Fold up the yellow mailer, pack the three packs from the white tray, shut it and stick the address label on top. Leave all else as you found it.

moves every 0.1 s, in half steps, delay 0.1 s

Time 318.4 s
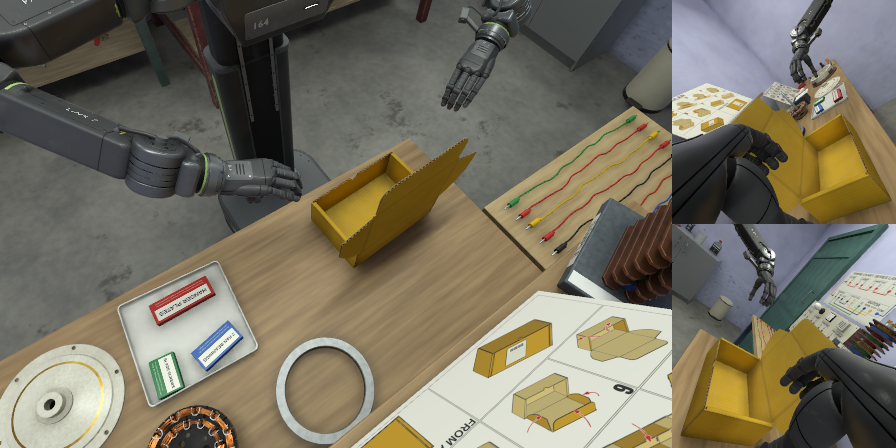C561 R484641340536593510591463520062t513502605i518576606m503576605r489577602l477578591e381593358 L571641403480593469550537578062t513498604i517424605m504423605r490423602l477422590e590592505

hold
hold
R497500500 L502500501
hold
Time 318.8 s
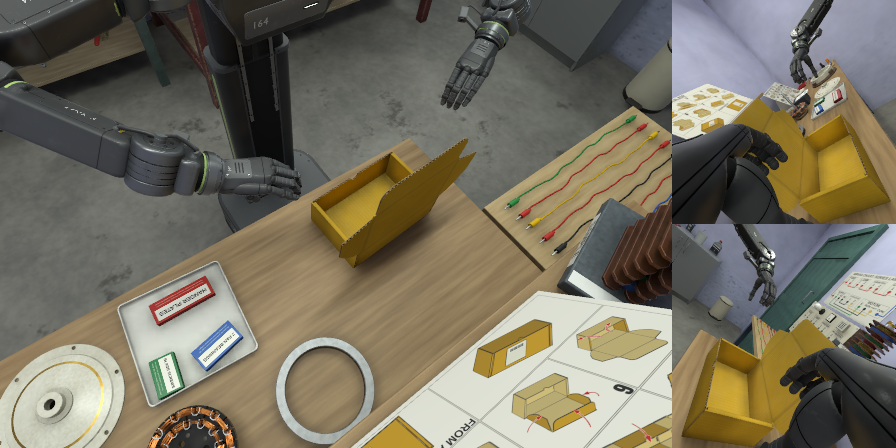C561 R483641341536593510591463520062t513502605i518576606m503576605r489577602l477578591e380593358 L571641403480593469550537578062t513498604i517424605m504423605r490423602l477422590e590592505

R496498502
hold
hold
hold
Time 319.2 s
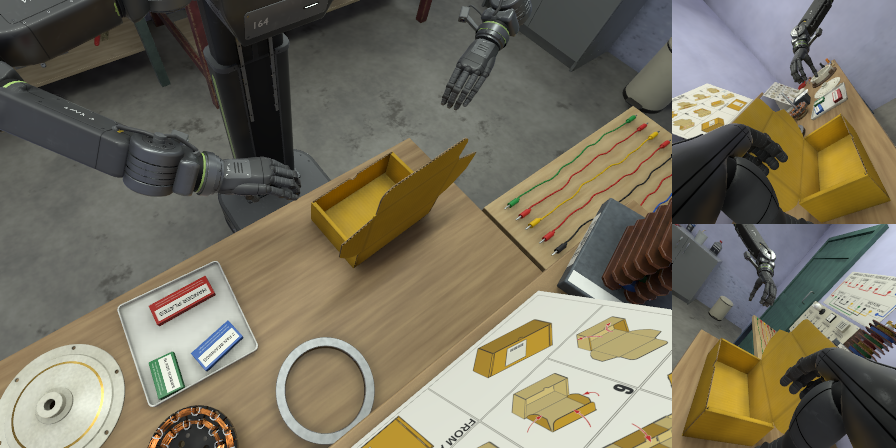C561 R483641341536593510591463520062t513502605i518576606m503576605r489577602l477578591e380593358 L571641403480593469550537578062t513498604i517424605m504423605r490423602l477422590e590592505

hold
B503493500
B508480500
B514466500
L490498490 B518458500
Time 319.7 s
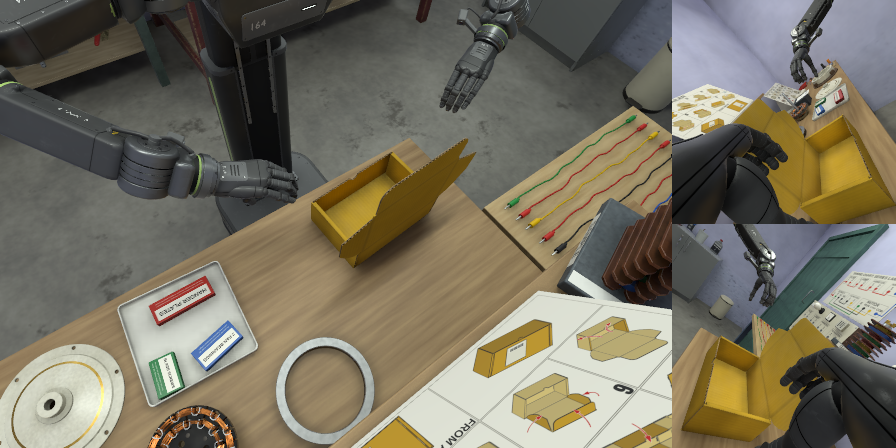C561 R481640337536593509591463520062t513502605i518576606m503576605r489577602l477578591e378593354 L569641400479593468550538578062t513498604i517424605m504423605r490423602l477422590e588592502

B518458500
B515465500
B509478500
hold
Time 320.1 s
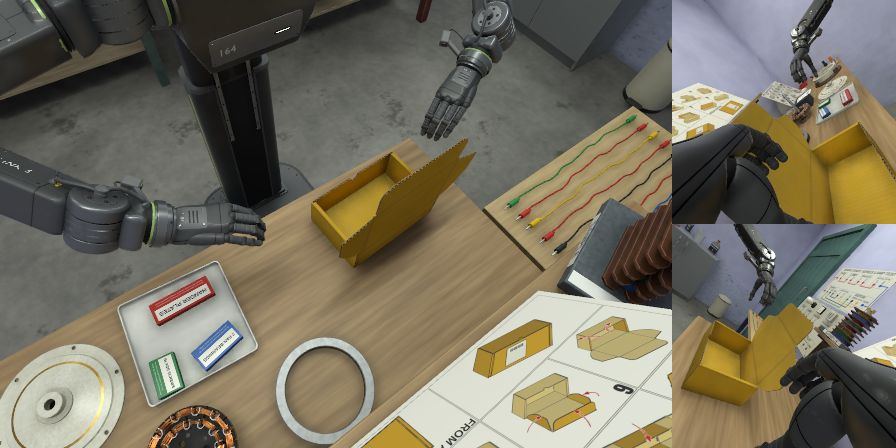C561 R469642319537593510590462520062t513502605i518576606m503576605r489577602l477578591e368593339 L557641381480593470550536578062t513498604i517424605m504423605r490423602l477422590e578592486

hold
hold
hold
hold
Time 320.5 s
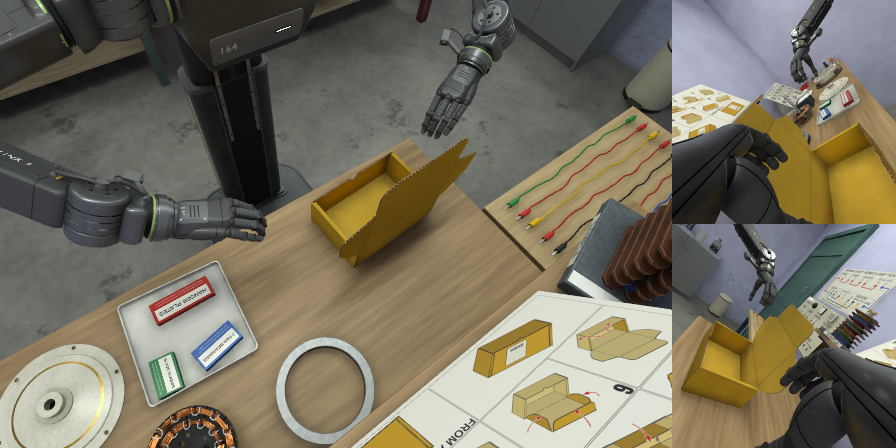C561 R470641321536593509591463520062t513502605i518576606m503576605r489577602l477578591e367593337 L559641383479593469550538578062t513498604i517424605m504423605r490423602l477422590e577592485

hold
hold
hold
hold
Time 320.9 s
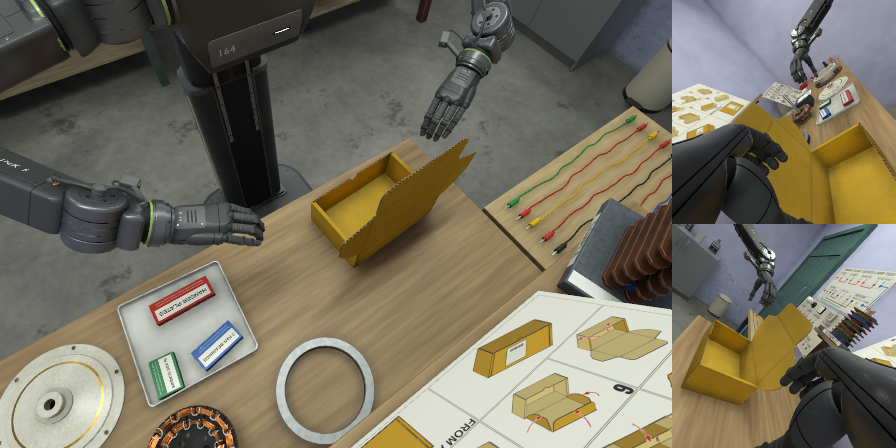C561 R470641320536593510591463520062t513502605i518576606m503576605r489577602l477578591e367594337 L558641382480593469550537578062t513498604i517424605m504423605r490423602l477422590e577592485

hold
hold
hold
hold
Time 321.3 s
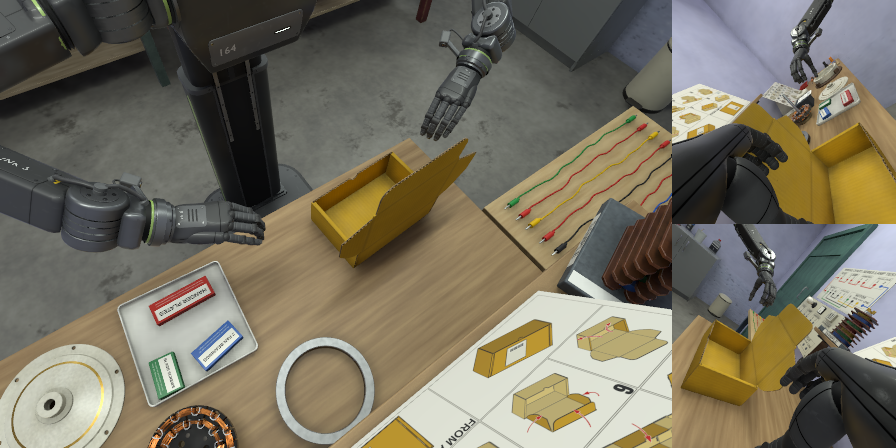C561 R470641320536593510591463520062t513502605i518576606m503576605r489577602l477578591e367593337 L558641382480593469550537578062t513498604i517424605m504423605r490423602l477422590e577592485

hold
hold
Re500510500 Le501498498
hold
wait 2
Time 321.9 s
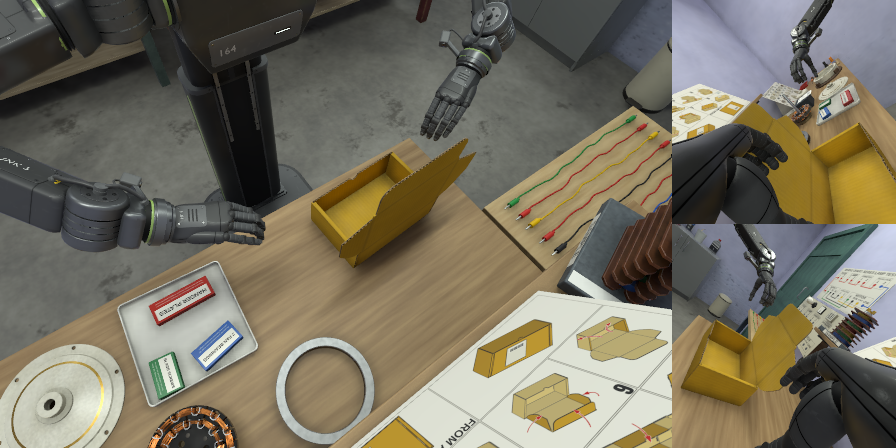C561 R470641320536593510591463520062t513502605i518576606m503576605r489577602l477578591e367594337 L558641382480593469550537578062t513498604i517424605m504423605r490423602l477422590e577592485

hold
hold
hold
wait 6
Re498602519 Le501500498
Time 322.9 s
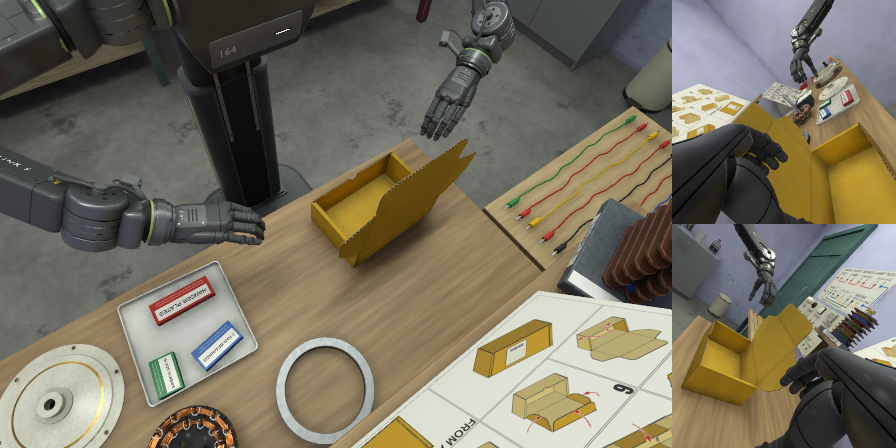C561 R470641320536593510591463520062t513502605i518576606m503576605r489577602l477578591e367595337 L558641382480593469550537578062t513498604i517424605m504423605r490423602l477422590e577592485

R485508496500514503500t500501500r500498500l500499501
R458524486503540510500t500506500i500498500m500498500
R427540471506572515500t500502500i500499500e456422549
R401552459506594522500t500503500i500499500e467338548
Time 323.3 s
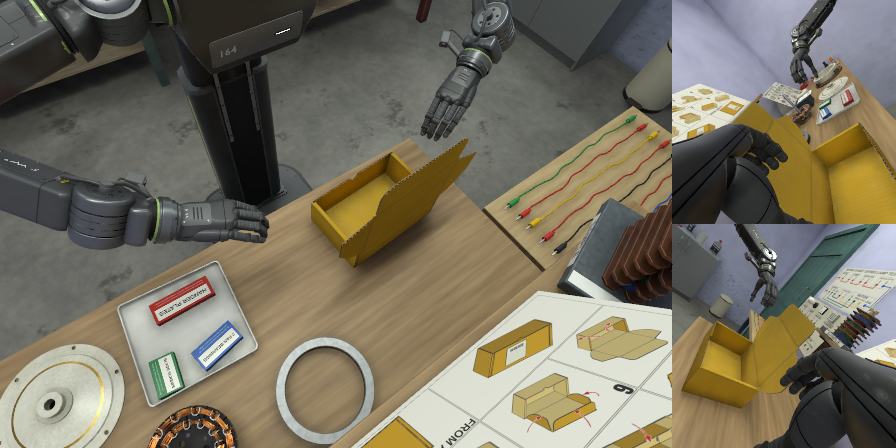C561 R470642321536593510591463518059t513505605i518576606m503576605r489575602l477576591e367598337 L558641382480593469550537578062t513498604i517424605m504423605r490423602l477422590e577592485

R391558459505604526500t500499500i500499500e519264524
R401562469506604529500e588232486
R418560476504596528500e638266458
R429558478505588524500e653338449
